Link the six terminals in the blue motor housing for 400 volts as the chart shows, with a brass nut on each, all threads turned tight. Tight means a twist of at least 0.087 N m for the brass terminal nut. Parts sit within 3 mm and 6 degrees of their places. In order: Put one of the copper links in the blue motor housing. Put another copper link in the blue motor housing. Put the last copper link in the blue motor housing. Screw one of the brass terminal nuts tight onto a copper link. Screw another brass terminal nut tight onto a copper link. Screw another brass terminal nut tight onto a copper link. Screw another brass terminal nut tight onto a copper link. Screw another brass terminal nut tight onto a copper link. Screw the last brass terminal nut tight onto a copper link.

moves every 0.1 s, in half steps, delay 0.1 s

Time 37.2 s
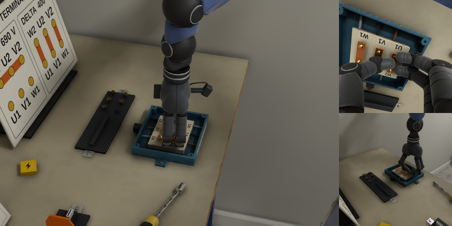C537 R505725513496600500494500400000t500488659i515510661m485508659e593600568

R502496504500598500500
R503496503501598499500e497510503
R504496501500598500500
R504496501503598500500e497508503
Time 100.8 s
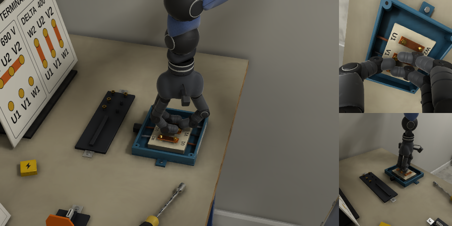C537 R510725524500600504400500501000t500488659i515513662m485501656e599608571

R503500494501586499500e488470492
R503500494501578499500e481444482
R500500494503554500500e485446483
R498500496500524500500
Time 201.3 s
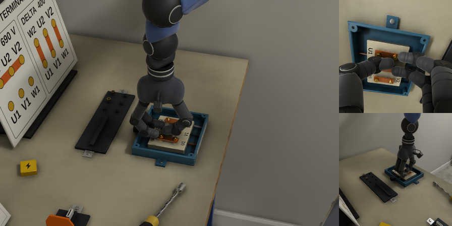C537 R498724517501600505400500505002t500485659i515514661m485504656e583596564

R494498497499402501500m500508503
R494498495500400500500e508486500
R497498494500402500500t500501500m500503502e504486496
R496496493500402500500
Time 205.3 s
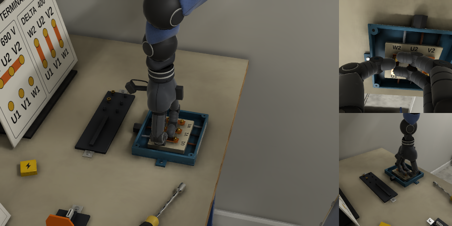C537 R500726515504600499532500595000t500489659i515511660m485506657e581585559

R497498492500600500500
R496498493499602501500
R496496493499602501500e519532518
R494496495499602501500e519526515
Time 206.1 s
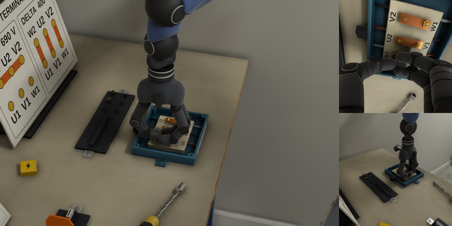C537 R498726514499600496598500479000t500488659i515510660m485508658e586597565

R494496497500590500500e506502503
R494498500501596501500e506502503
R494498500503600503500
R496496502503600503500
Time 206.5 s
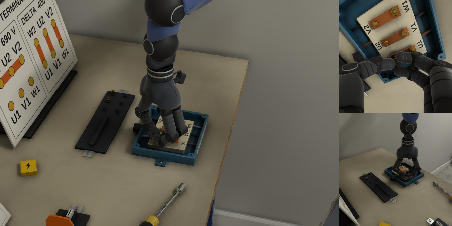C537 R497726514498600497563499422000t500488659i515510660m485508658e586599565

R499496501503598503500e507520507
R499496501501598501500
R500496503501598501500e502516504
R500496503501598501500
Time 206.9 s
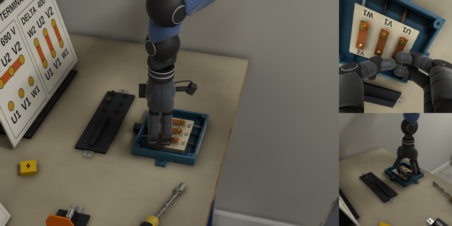C537 R496726516496600500497500400000t500488659i515510660m485508658e587602566

R501496501501598501500e502512504
R504498501500598500500
R504498501499600501500t500504497i500497498m500499500
R506498500499598501500e502520504
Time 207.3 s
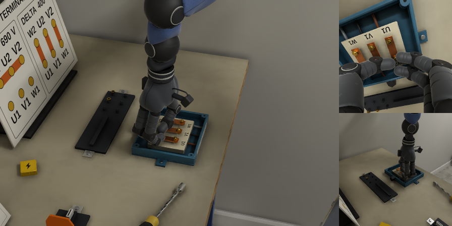C537 R497726517497600504433501425000t500488659i515510660m485508658e586604567

R507496498500598500500
R506496497500598500500e494516500
R505496494500600500500
R505496494500592500500e497492497
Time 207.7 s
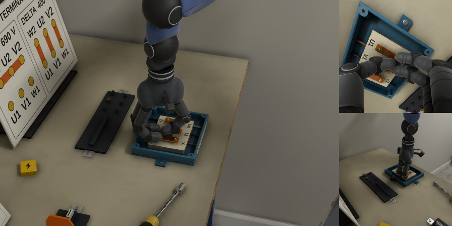C537 R498726518500600504401500487000t500488659i515510660m485507658e586608567

R504498493500580500500e487452485
R504496493503564500500e482432478
R501496493503548500500e487456485
R500498494501532501500
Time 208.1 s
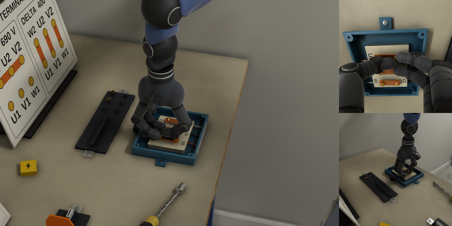C537 R499726517502600504408501539000t500489659i515510661m485507658e583600565

hold
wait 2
Rt500502499i500498499
R498496493500498503500t500501500i500499500
R498492496500482503500t500498500i500502500m500502500e504494498
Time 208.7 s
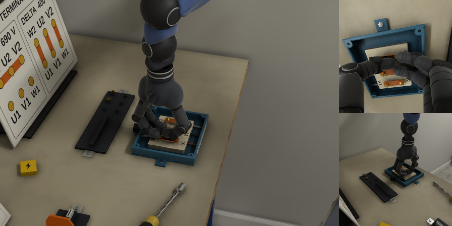C537 R499726517503600504412501547000t500489659i515510661m485507658e583598564

R497488497500462503500t500497500i500503500m500503500e506486497
R497492497501448501500t500495499i500505499m500505500e504488498
R497496497501442501500e503496500
R499504499500448500500i500502499
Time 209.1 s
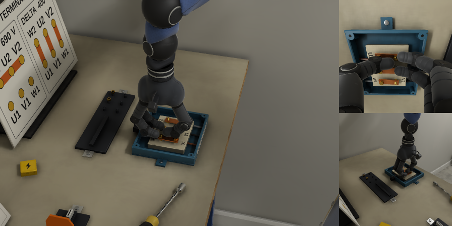C537 R499725517501600504404500527003t500486660i515513661m485510658e583595563

R497504500500462500500m500502501
R499502499500480500500i500499500m500502501
Rt500501500
Rm500501501
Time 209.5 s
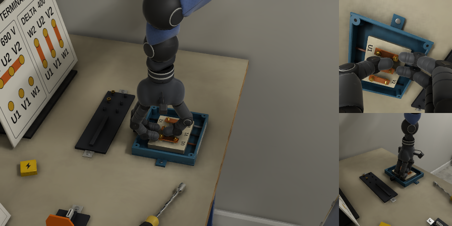C537 R498726517500600505400500498008t500484659i515515660m485513659e583595563

R500498497500500500500
hold
Rt500504500i500496500m500496500
R501498499500502500500t500505500i500495500m500495500
R500498497500504500500t500505500i500495500m500495500
R500498497500506500500t500500499i500499499m500499500
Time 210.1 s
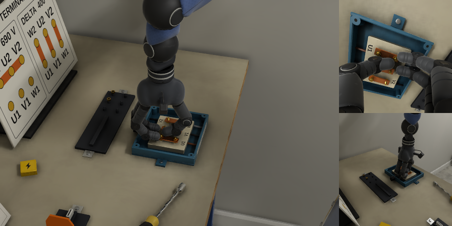C537 R498726517500600504400500498002t500487659i515512660m485511660e583596563

R500500497500510500500t500505496i500495497m500497498e500500500
R501500496501526501500t500511492i500491494m500493495
R503498497501540501500t500515490i500487493m500490494
R503498497500550500500
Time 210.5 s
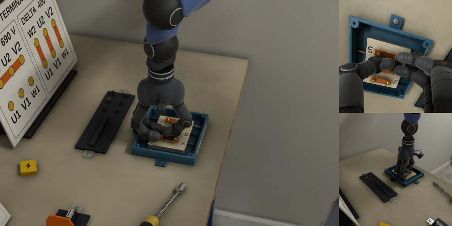C537 R499726517500600504400500508000t500487659i515512660m485507658e583595563

R501498496500552500500t500516490i500485492m500495498e496514502
R501498496501544499500
R500500494501534501500
R498500496501520501500
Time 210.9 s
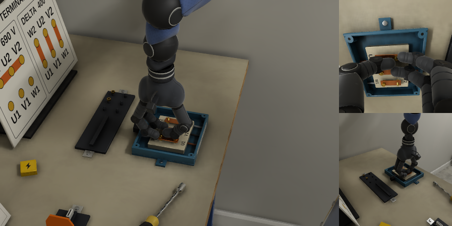C537 R499725517502600504408500540000t500488659i515513661m485501656e583597564

hold
hold
R497498497496502504500t500511492i500488494m500498499
R497496500492498506500t500504497i500496498m500499499
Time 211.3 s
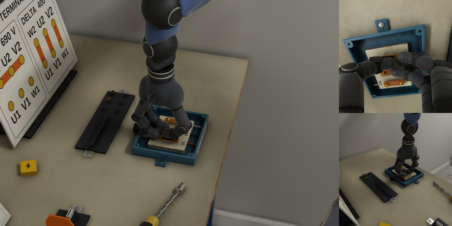C537 R500725517503600504412500547000t500488660i515513661m485501656e583598564

R489488509493474504500t500499500i500501500m500501500
R477480519499448501500t500498500i500502500m500502500e503486497
R464478529501428501500t500497499i500505500m500504500e493472490
R457480537500416500500t500497498i500506500m500508501e483474486
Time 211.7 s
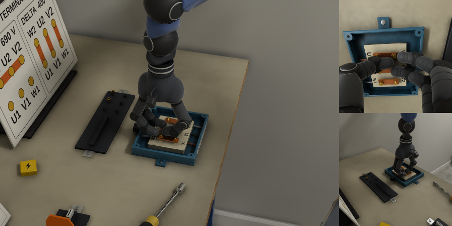C537 R498724519500600500405500531001t500484661i515513661m485502656e586598565

R459486541500412500500t500495499m500511502e484480488
R456488544499412501500t500497499i500501499m500510503e481482488
R456490547500414500500m500508503e477482487
R452490548500412500500e470466477
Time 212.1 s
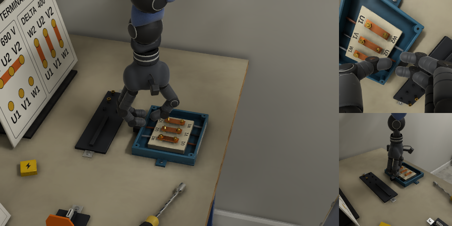C537 R489721528500600500405500470012t500481659i515518661m485512658e582592562

R451492547501412501500e464466471
R451492547501410501500m500501501e462472473
R453496547501410501500e462482476
R453498550500410500500t500501500e458484474
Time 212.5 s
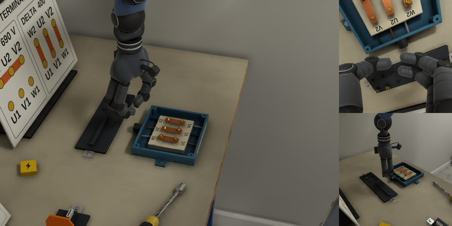C537 R479720538500600500441500419013t500481658i515517660m485516660e575585556

R452500548500412500500e455488472
R452500545500410503500e454488470
R456502544500408503500e452490469
R460502542501406501500
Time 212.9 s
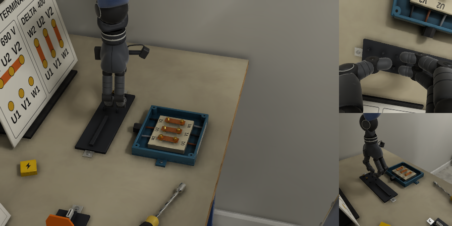C537 R468721549501600499501499400013t500482658i515517660m485517660e566581550

R466506534501406501500
R477508522501420501500
R490506510501444501500e486514498
R499502501501470501500e499522510
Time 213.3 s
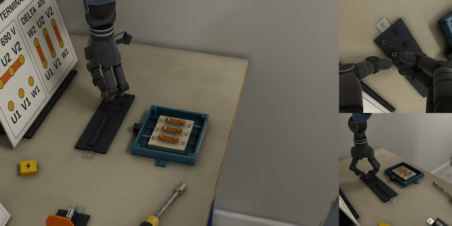C537 R461722556500600500562499421013t500482658i515517660m485517660e557579544

R501500499
hold
hold
R500496497500500500500
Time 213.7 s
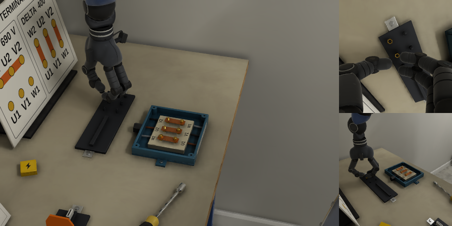C537 R461723557500600500572500430013t500482658i515517660m485517660e558581545

R500498497
R501506496
R503512491500502500500e499528513
R503516491e502536518
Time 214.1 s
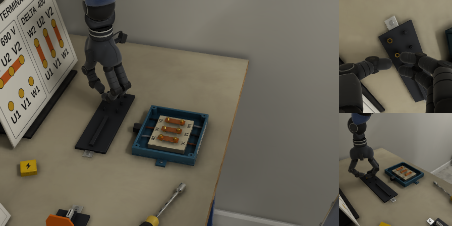C537 R461724557500600500572500430013t500482658i515517660m485517660e558581545

R501516496e501538517
R500512497e500534514
R501506499e500528511
Re499518507
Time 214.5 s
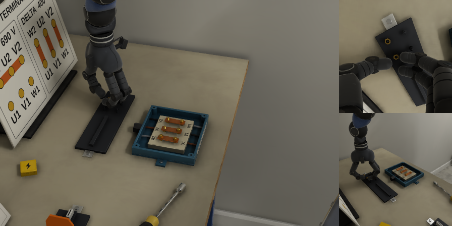C537 R461727556500600500571500430013t500482658i515517660m485517660e559587548

hold
hold
Rm500501500
hold
Re497518506
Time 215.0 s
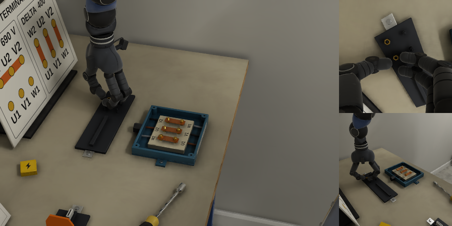C537 R461728556500600500571500430013t500482658i515517660m485517660e559588549

R501498499m500501501
hold
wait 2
Rt500505500i500495500m500495500
hold
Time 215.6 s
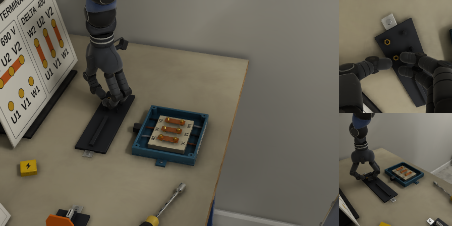C537 R461728556500600500571500430013t500482658i515517660m485517660e560590550

Ri500495500
Rt500503500i500495500m500495500
Rt500503500i500495500m500495500
Rt500499500i500500499m500495500
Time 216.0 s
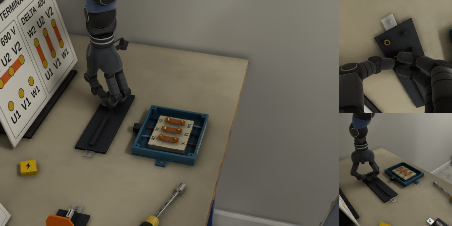C537 R461728556500600500571500430003t500487659i515512660m485512660e560590550

Rt500500499i500498499m500501500
Rt500502498i500497498m500500499
R500494497e500514506
R501490496t500503498m500499499e503518508
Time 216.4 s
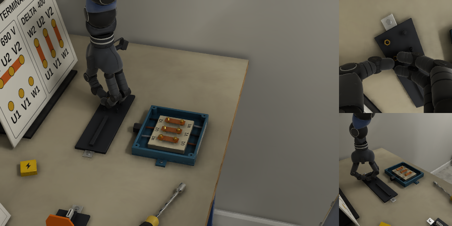C537 R461728556500600500571500430002t500486658i515512660m485509660e560590550

R507482493500488500500e513520515
R515470487500462500500e525524523
R526464478500436500500t500503499i500496498e535522527
R541466468500416500500e537496519
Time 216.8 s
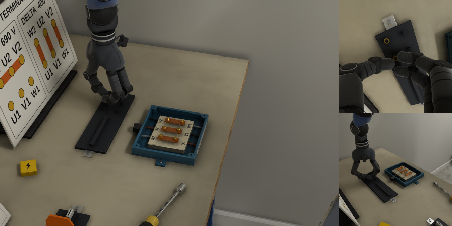C537 R463725555500600500579500439001t500487658i515512661m485508659e564592553

R551470460500404500500
R559472451500394500500
R569482447499388499500
R573488445499384499500e538450495
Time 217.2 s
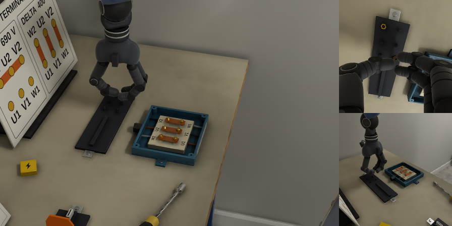C537 R473719548499600501600501501001t500487658i515512661m485508659e573587556

R573492445499384499500e535450492
R573496445499384499500e532456492
R573498445499382499500e531462493
R566502450499386499500e525468494
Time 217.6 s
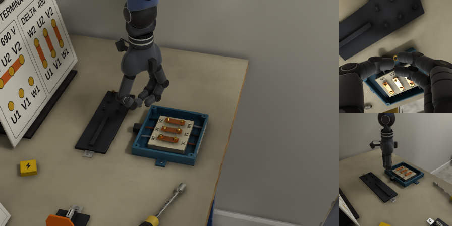C537 R488718537499600501566500575001t500487659i515512661m485508659e581575555

R561504453499388499500e523478496
R551510460499396499500e528524520
R536508471499408499500e535568544
R521508484499434499500e530574544
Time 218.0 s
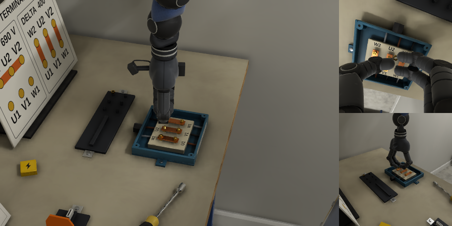C537 R501719527499600501492499600001t500487659i515512661m485508659e587571555

R508504494499458499500e513542524
hold
hold
R500498497500500500500
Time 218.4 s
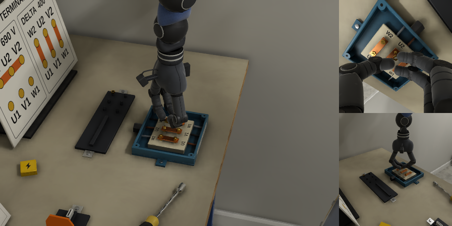C537 R503721526500600500459500591001t500487659i515512661m485508659e591580560

hold
R501498499
R500498497
R497504494
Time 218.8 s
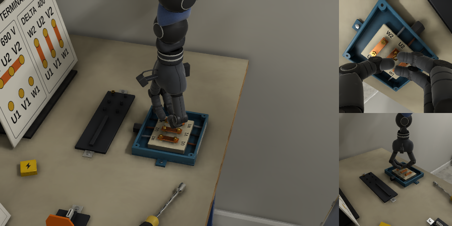C537 R503721526500600500459500591001t500487659i515512661m485508659e592580560

R494510495
R496510496501498499500
R499506499
hold
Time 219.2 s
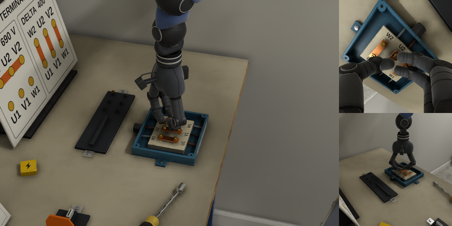C537 R503723525500600500458500591001t500487659i515512661m485508659e590582560

R500498497
hold
R500498497
hold
R500500497
R500502497
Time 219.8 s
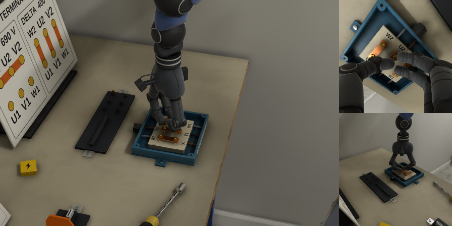C537 R503723525501600500458500591001t500487659i515512661m485508659e589582560

R500502497
R500502497
R500504497
R500504497
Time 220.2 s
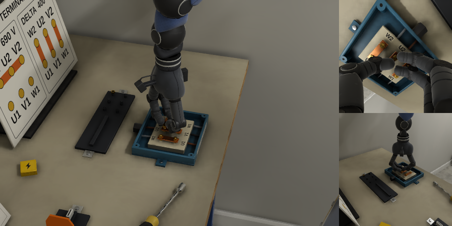C537 R503724525500600500458500591001t500487659i515512661m485508659e589582560

hold
hold
hold
R500498497503502497500t500506497i500492496m500497499
R498496496504504493500t500511493i500488493m500493496
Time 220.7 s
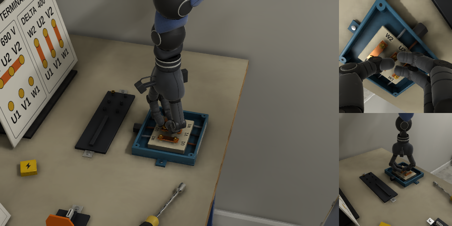C537 R502725525500600500458500591001t500487659i515512661m485508659e589583561

R498496496503508494500t500515491i500485491m500490494
R498498496500514497500
R500498494500534500500i500484491m500495498
R500498494501558499500t500515491
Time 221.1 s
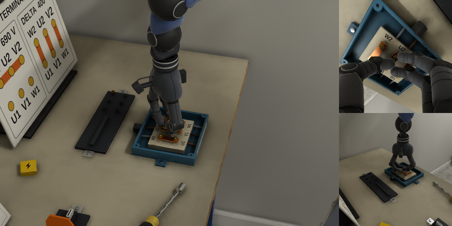C537 R503725525504600501466500594000t500488659i515512661m485501655e586582559

R498498493501582499500i500483490e507522512
R498498493500596500500t500515490m500496498
R497498492501602501500
R497500492501602501500e513530515
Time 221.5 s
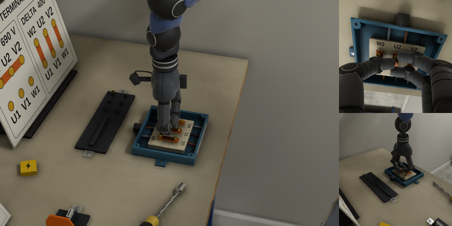C537 R503724524504600499524500597000t500488659i515513661m485501656e587586561

R496498493500602500500e510528512
R494498495500602500500e512532514
R494498495500604500500e516534515
R494498495500604500500e515532514
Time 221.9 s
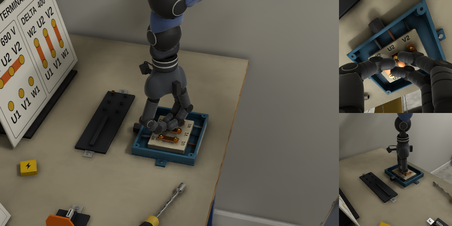C537 R502725523502600497582500557000t500488659i515513661m485501656e589592564

R494498497500604500500e515530514
R494500497501602501500
R494500497501602501500
R496498499500602500500e509528508
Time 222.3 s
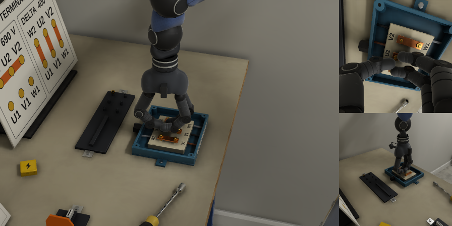C537 R500725522499600496599500486000t500488659i515513661m485501656e592597567

R494498500500602500500
R496498502500600500500e507522507
R497498500500600500500
R497500500500600500500t500515490i500481490m500496498
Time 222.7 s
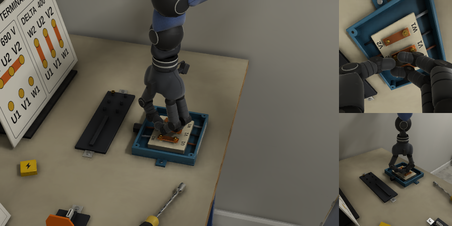C537 R499725523497600497564500423000t500488659i515513661m485501656e594602568

R499498501500598500500e502520504
R499498501501596501500
R500500500501596501500
R501500501500598500500e500516503
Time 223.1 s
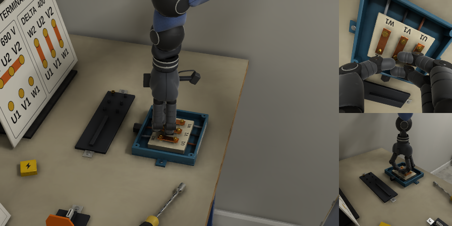C537 R499724525495600500499500400000t500488660i515512662m485500656e594605569

R501500501500598500500
R503500500501598499500
R503500500500598500500e497516503
R504500498500598500500
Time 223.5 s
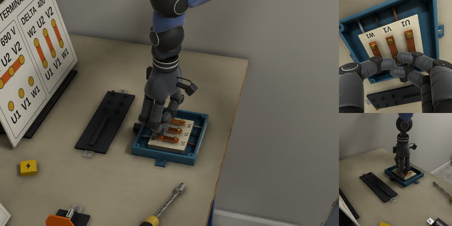C537 R499724526497600503434500425000t500488660i515512662m485500656e594608570

R504500498500596500500
R503500497501594499500e492512500
R504500496501594499500e487482493
R504500496503596500500e490476493
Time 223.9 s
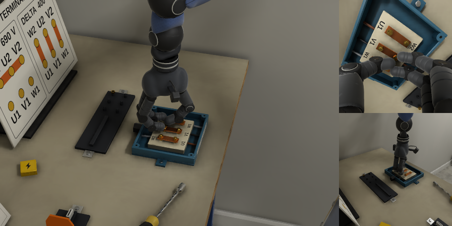C537 R501725526499600504401500484000t500488660i515512662m485500656e593610570

R504500493501600501500
R503500494500594500500e493492496
R503500494500578500500e488452486
R500500494501552499500e485446483
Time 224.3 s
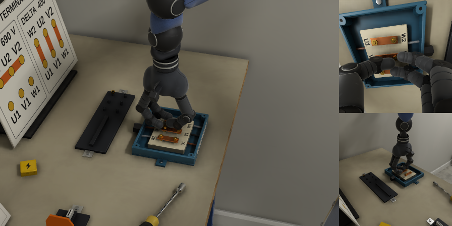C537 R502725526502600504413500549000t500488660i515512662m485500656e591606569

R498500496500524500500
R498500496500506500500
hold
Ri500483490m500496497
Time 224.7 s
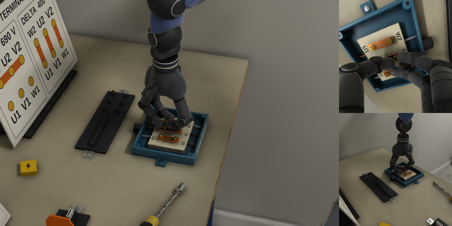C537 R502725526503600503423500563000t500488660i515512662m485500656e590599567

Rt500508496i500491496m500498499
R497498497t500499500i500499500m500501500
R497496497500476500500t500498500i500502500m500502500e499494499
R496496499500440500500t500497500i500504500m500503500
R496494499500414500500t500496500i500505500m500505500e501484496
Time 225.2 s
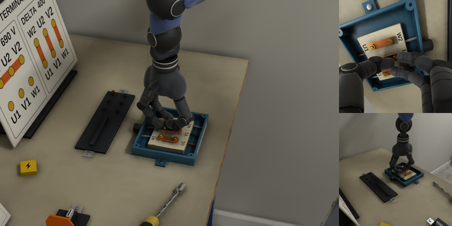C537 R501724526502600504416500554000t500487660i515513662m485501656e590599566

R496496499500402500500t500498499i500502499m500510502
R494496497500398500500i500500499m500510503e506482497
R494496497500398500500i500499499
R494496497500398500500i500499499m500504502e501488496
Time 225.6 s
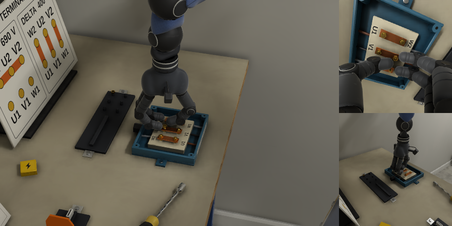C537 R500724526499600505401500487007t500484659i515515661m485511658e590595565

R496498496500400500500
R496498493500400500500e507484498
R496496493500398500500i500499500e506484497
R497496492500398500500e501486496
